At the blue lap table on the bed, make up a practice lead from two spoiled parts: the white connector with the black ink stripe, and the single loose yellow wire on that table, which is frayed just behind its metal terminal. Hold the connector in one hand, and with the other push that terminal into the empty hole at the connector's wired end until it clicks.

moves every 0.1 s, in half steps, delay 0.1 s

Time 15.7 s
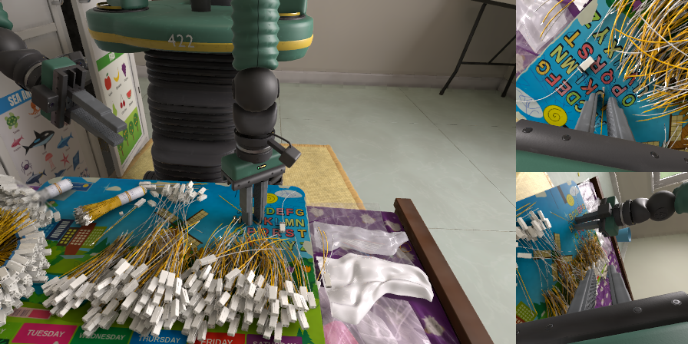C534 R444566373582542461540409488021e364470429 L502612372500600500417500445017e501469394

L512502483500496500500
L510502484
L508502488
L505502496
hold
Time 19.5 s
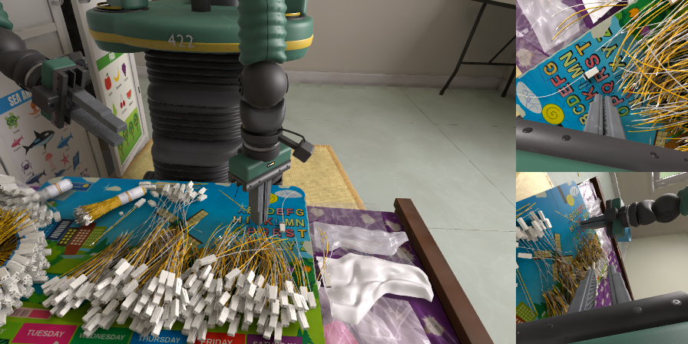C534 R444566373582542461540409487021e364470429 L504609368500600500428500430003e502466396

L475438498506490508500
L463448497510482513500
L454464497513476518500
L449472495513474523500
L446472492513474523500
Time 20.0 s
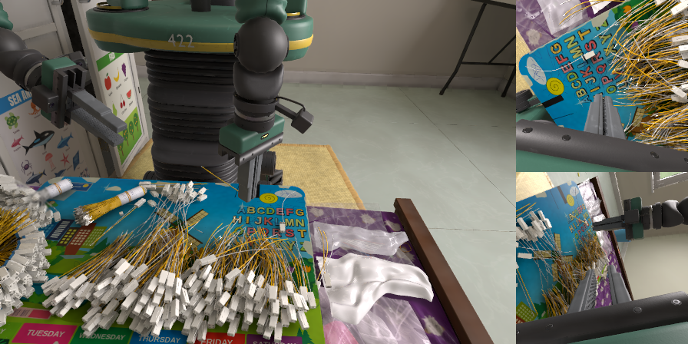C534 R444566373582542461540409487021e364470429 L497593368491599505437499422003e503457402

L446472492512472521500
L446472492512472521500
L446472492513472523500
L448472493512474521500
L457478493508478518500
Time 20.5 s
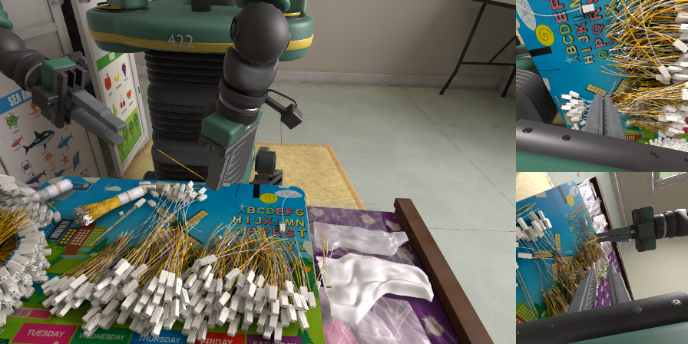C534 R444566373582542461540409487021e364470429 L484586366472595511457498410003e507457401

L470484496506484513500
L484492499503492507500
hold
hold
hold
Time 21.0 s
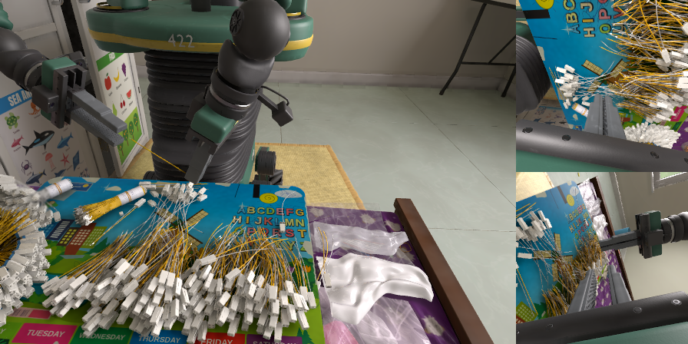C534 R444566373582542461540409487021e364470429 L475581364460591512471500404003e509456401

hold
R513506499498500501491
R524512495498502501500
R538520491
R546524490500504500500
R542520491
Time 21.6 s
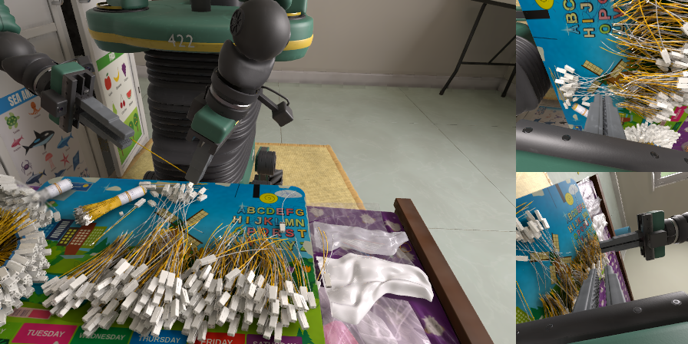C534 R449568372582542460540409488012e363474426 L475581364460591512471500404003e509456401

R531514495498502501500
R516508497
L501502502
hold
R499500503500500500488
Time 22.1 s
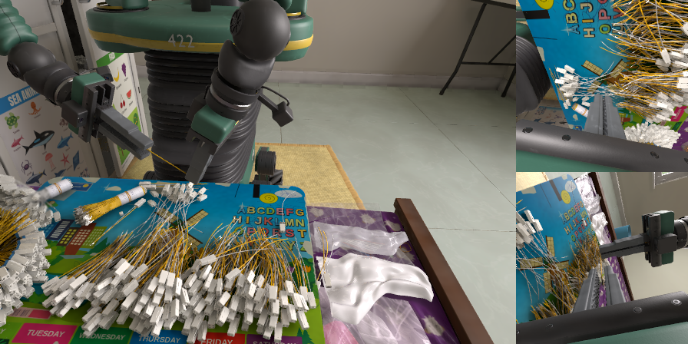C534 R455572370581542459540409488012e363479423 L475581364460591512471500404003e509456401

hold
R501502502
hold
hold
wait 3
L501502502501500502517
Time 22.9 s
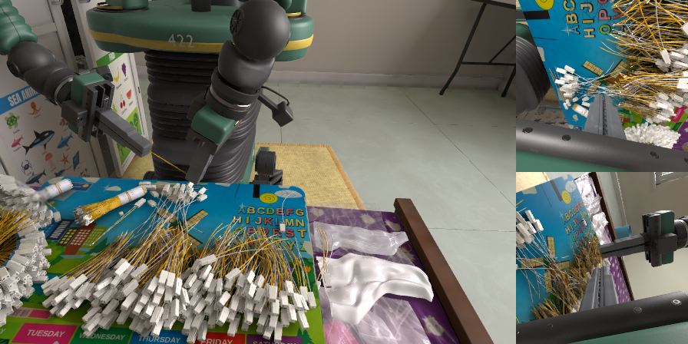C534 R455572370581542459541409488000e363479423 L475581364460591512471500404003e509456401

hold
hold
L500500500
L513498499500500500515
L532496494
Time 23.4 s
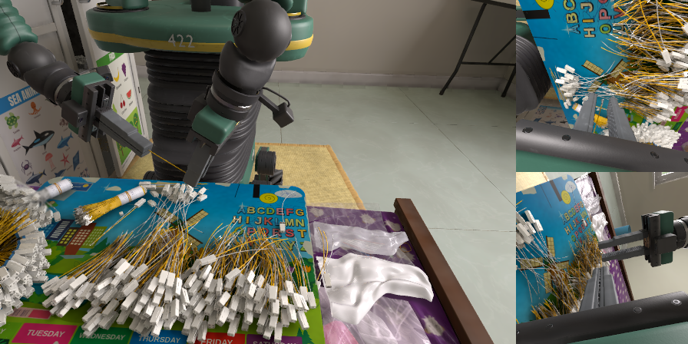C534 R455572370581542459540409488000e363479423 L475581364459590513471500404026e509457401

R500500500504502498500 L545500492497506499500
R500502500510506498500 L545504497494520496500
R501502502517510494500 L538508502490530493500
R501502502527512492500 L535512504490534492500
R501502502531514490500 L533512505490536492500
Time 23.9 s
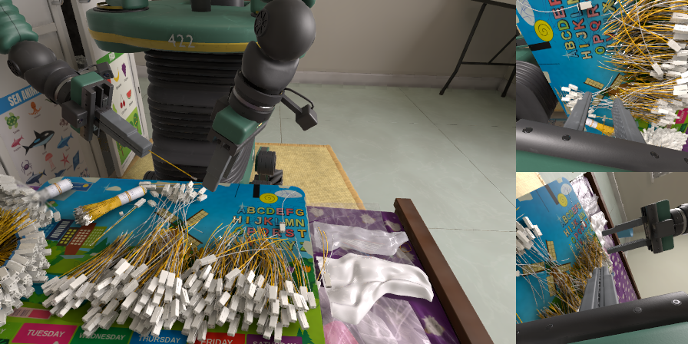C534 R455572370580543458537410480000e363479423 L485582363463592514459497409035e512457401

R501502502533516489500 L533514505490536492500
R501502502533516489500 L533514505490536492500
R501502502533516489500 L534514506490538493500
R501502502533516489500 L534514506490538493500
R501502502533516489500 L533514505488536492500
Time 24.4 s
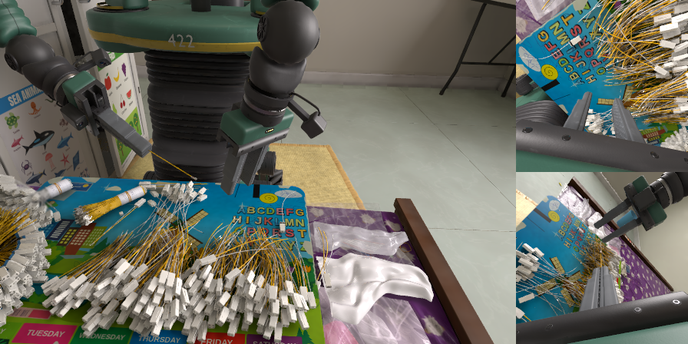C534 R455572370579547461522419446000e365476423 L495585364476596515428493431035e512457400

R501502502533516489500 L533512505488536492500
R499502503533516489500 L535512504490536492500
R499502503533516489500 L535514504490536492500
R501502502533516489500 L533514505490536492500
R503502501533516489500 L532512503490536492500
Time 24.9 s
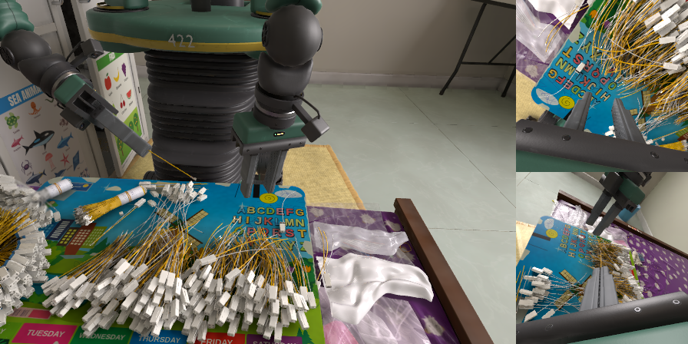C534 R455572370578551464504438422000e368473422 L504589365487598512409493460035e513457401

R501502502533516489500 L532512503488536492500
R499502503533516489500 L532514503488536492500
R501502502533516491500 L530514504490536492500
R501502502533514491500 L528514503490536492500
R501502502533514489500 L526518503490534493500
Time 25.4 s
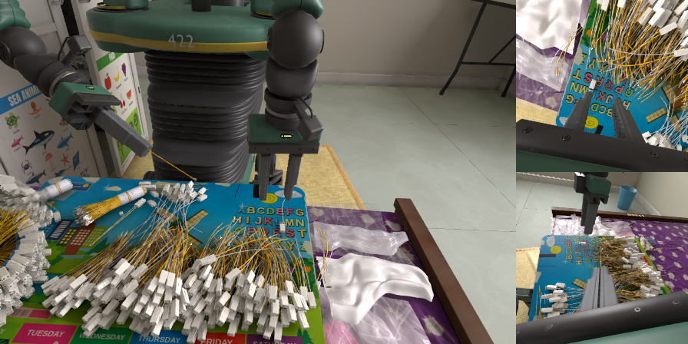C534 R455572371578553468488462408000e372470420 L511592365496600505401496490035e514456401

R501502502534514489500 L523526503493526494500
R503502501534514489500 L514540502497512497500
R501502502529514491500 L509536500
R501502502523510494500 L503520501
R502502504514506496500
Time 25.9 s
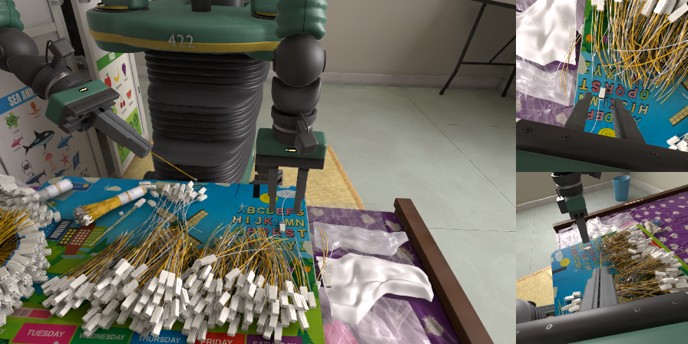C534 R455573371580554475473495404000e378467418 L516599366500600500400500509035e516460398

L501500502
hold
R500500500500500500500
hold
hold
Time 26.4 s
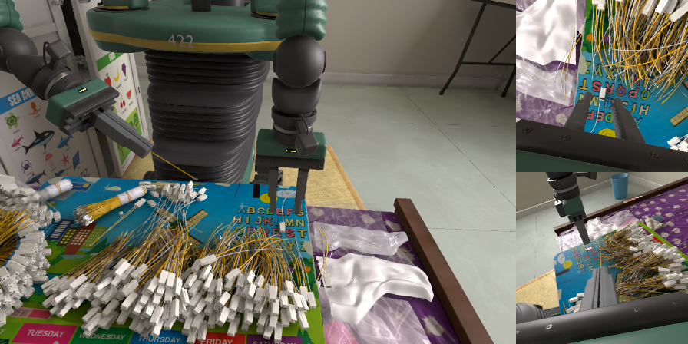C534 R455573371580554476471500404000e379467417 L517599366500600500400500509035e516461398

L498514501500496500483
L498528501500494500500
L499542503500492500500
L499550503500492500500
L499546503500494500500
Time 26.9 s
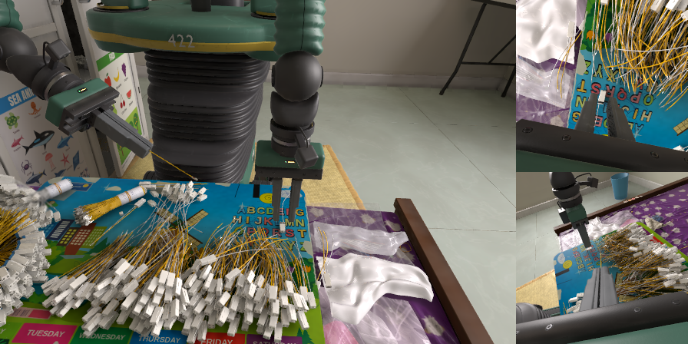C534 R455572371580554476471500404000e379467417 L516606366500600501400500504018e516465396

L498534501
L498518501
L500506500
R499502503
hold
L501500502498500501482
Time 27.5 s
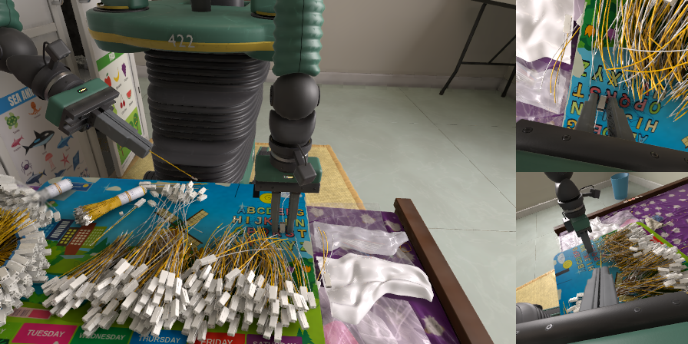C534 R455573371580554476471500404000e379467417 L516612366500600501400500502018e515471392

hold
hold
hold
L498498501
L500480500
L498460501
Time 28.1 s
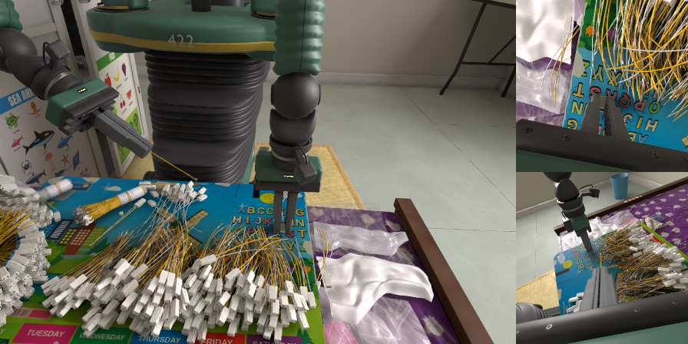C534 R455573371580554476471500404000e379467417 L516612366499600500400499502010e516470393

L489448501503492501500
L480448500506484504500
L476462500508478507500
L474478501510470511500
L472486502511466510500
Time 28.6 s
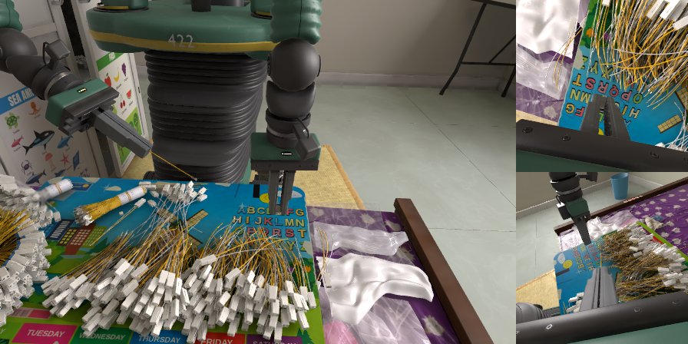C534 R455573371580554476471500404000e379467417 L512600366497600503400497492010e515461398

L469486499511468510500
L467486500511468510500
L469488499510466513500
L469488499510466513500
L469488499510466511500
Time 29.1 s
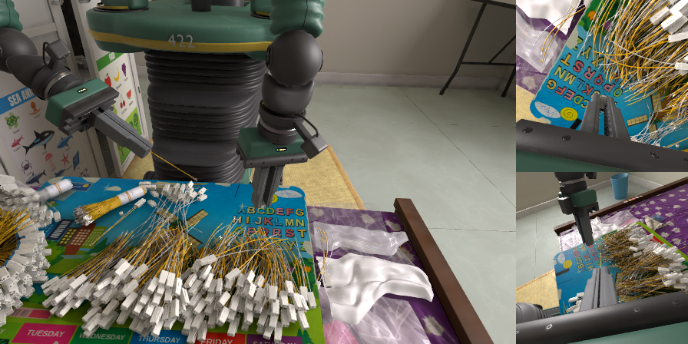C534 R455573371580554476471500404000e379467417 L504596366485598510409490461010e516461398

L466488498511468510500
L467488500511468510500
L467488500511466510500
L468486497510466511500
L468486497510466511500
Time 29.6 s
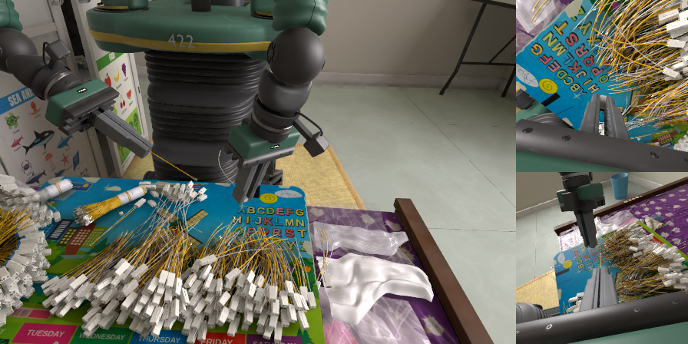C534 R455573371580554476471500404000e379467417 L496592365473595514424488436010e517461398

L471488498510466511500
L471488498511468510500
L468486497511468506500
L466486498513466500500
L469486499513468499500
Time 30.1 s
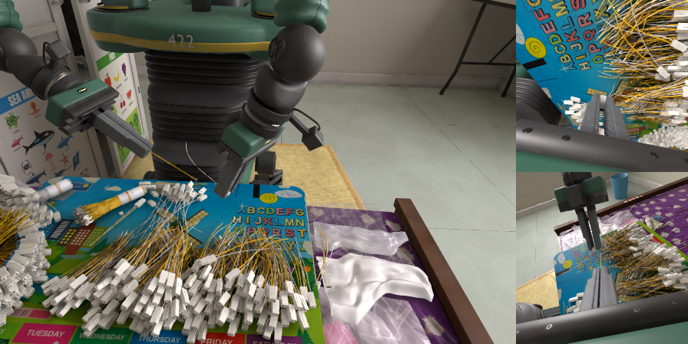C534 R455573371580554476471500404000e379467417 L487588364460591513452491413010e518461398

L475488498510474498500
L484492499508482498500
L492498502504490500500
L498500501502496499500
hold
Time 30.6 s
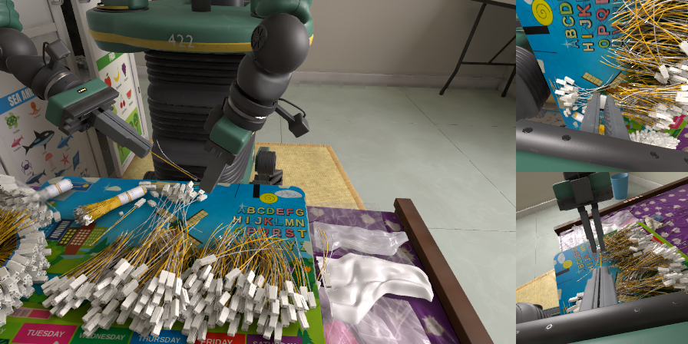C534 R455573371580554476471500404000e379467417 L481585364459590512471500404010e513459399

hold
R504504500502498499500
R507506501502496499500
R508506503
R506506504
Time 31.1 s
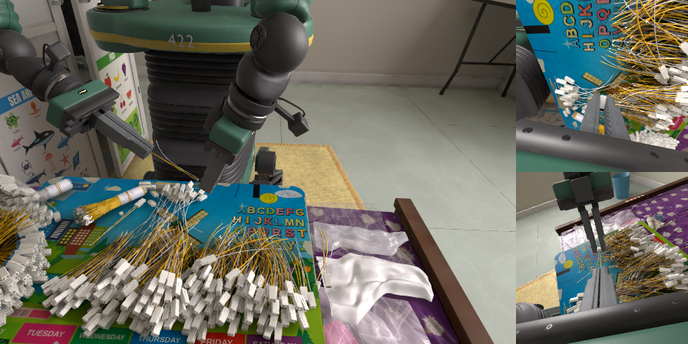C534 R456573371581554477472501404000e380468416 L481585364460591512471500404010e513459399

R505504502
R504504500
R504502500
hold
R503502501
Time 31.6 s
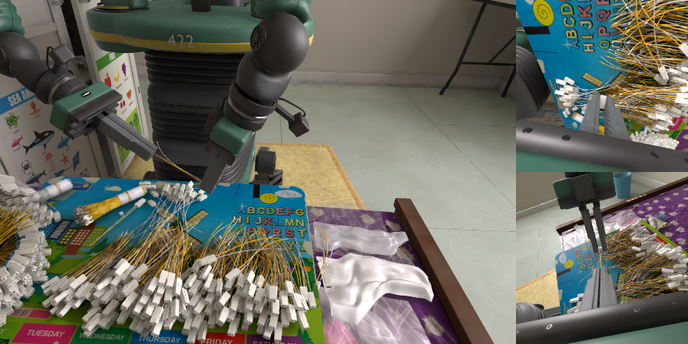C534 R457574371581554478473501404000e380468416 L481585364460591512471500404010e513459399

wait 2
R498500501
R495498503
R496496500
R497494497
R499498498
R501502502
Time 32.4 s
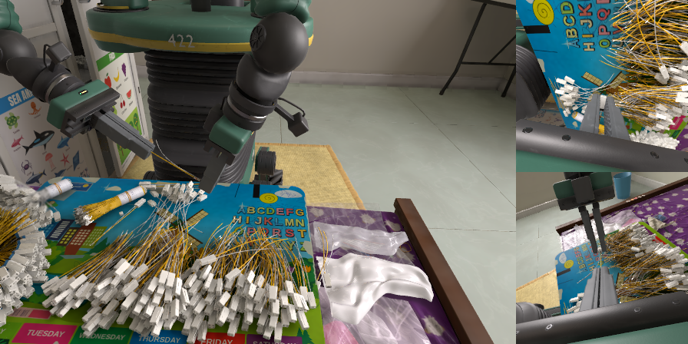C534 R456573370581554477473501404000e380467416 L481585364459591512471500404010e513459399

R503504503
R503504503
hold
hold
hold
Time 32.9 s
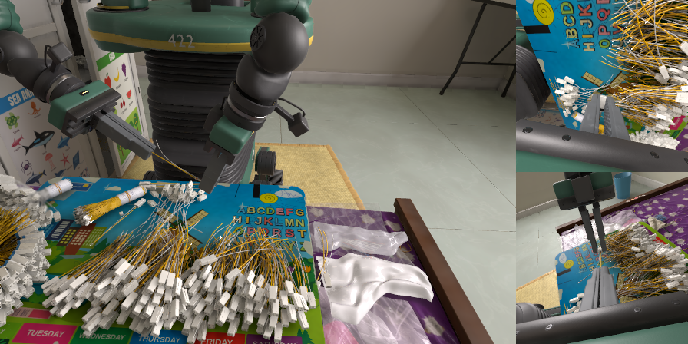C534 R456573371581554478473501404000e380468416 L481585364460591512471500404010e513459399

R500502500
R500504500
hold
R503502501
hold
R504502500
hold
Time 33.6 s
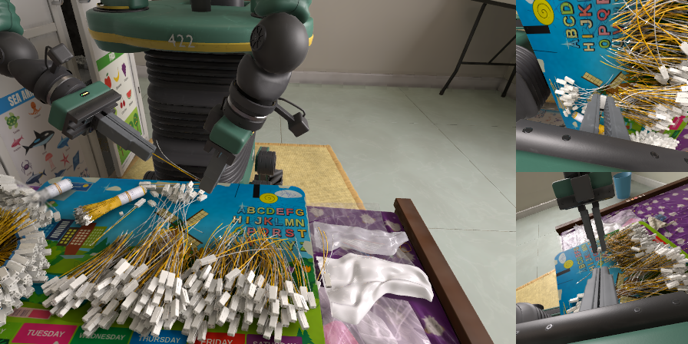C534 R457574370581554478473501404000e380468416 L481585364460591512471500404010e513459399

hold
hold
R501502502
R499500503
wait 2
R503502501
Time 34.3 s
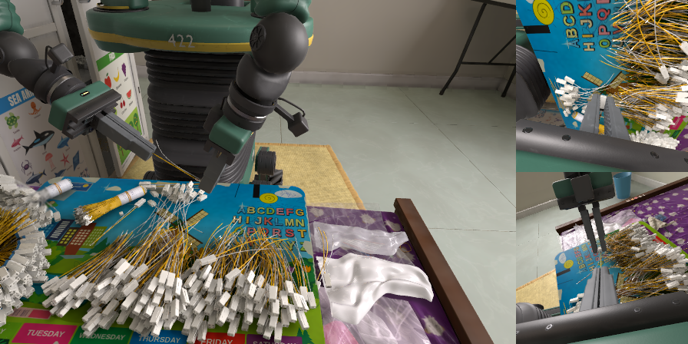C534 R457574371581554478473501404000e380468416 L481585364459591512471500404010e513459399

R504502500
hold
hold
hold
R503504501
R506506499
